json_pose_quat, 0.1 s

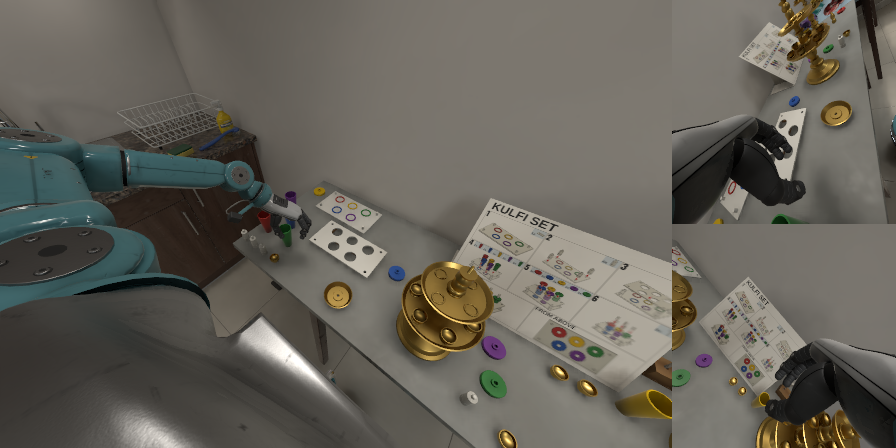R 410 -353 347, 1 0 -100, 98 20 1, 30, tips 15 25 124, 24 70 125, 6 70 125. L 364 425 147, 0 0 -100, -71 71 0, 43, tips 15 -18 124, 24 -76 126, 6 -76 125. Base. Head 39 46. Camera 103 51 638, 55 44 -72, 63 -78 0
{"right": {"position": [0.410, -0.353, 0.347], "rotation": [0.001, 0.633, 0.774, 0.004], "gripper": 0.030, "thumb": [0.015, 0.025, 0.124], "index": [0.024, 0.070, 0.125], "middle": [0.006, 0.070, 0.125]}, "left": {"position": [0.364, 0.425, 0.147], "rotation": [0.000, 0.383, -0.924, 0.000], "gripper": 0.043, "thumb": [0.015, -0.018, 0.124], "index": [0.024, -0.076, 0.126], "middle": [0.006, -0.076, 0.125]}, "base": [0.000, 0.000, 0.000], "head": [0.675, 0.797]}

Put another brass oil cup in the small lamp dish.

{"right": {"position": [0.410, -0.353, 0.336], "thumb": [0.015, 0.026, 0.124]}, "left": {"position": [0.364, 0.425, 0.136], "thumb": [0.015, -0.017, 0.124], "index": [0.024, -0.076, 0.125]}, "head": [0.674, 0.797]}
